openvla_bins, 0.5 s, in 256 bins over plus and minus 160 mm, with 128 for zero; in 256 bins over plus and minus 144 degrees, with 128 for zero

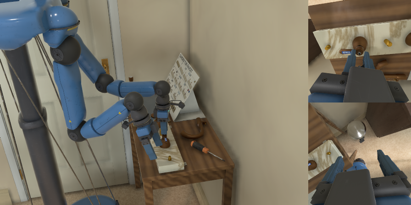R 7 190 1345, 38 87 32, -23 42 -88, 90. L 50 135 1625, 6 89 45, 13 -46 88, 22. Base. Camera 1009, -6 -88 -47

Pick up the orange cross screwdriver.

201 117 194 116 85 117 69 132 107 132 121 87 110 130 128 128 128
